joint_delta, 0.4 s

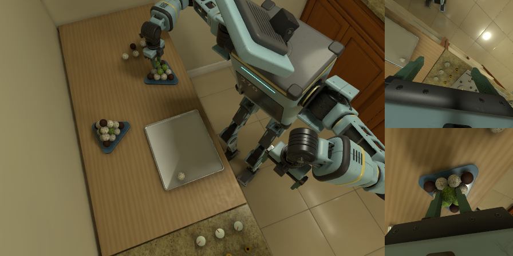R joints 113 109 -96 126 87 -88 -89, 267 -518 89, 0 -1 -100, -96 -27 0, 33. L joints 140 60 -88 114 117 -109 59, 380 293 325, 0 0 -100, 0 100 0, 110. Torso joints 460. Base. Camera 772 315 1151, -32 -35 -88, -74 68 -1

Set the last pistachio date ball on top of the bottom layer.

R480494473496478542504498
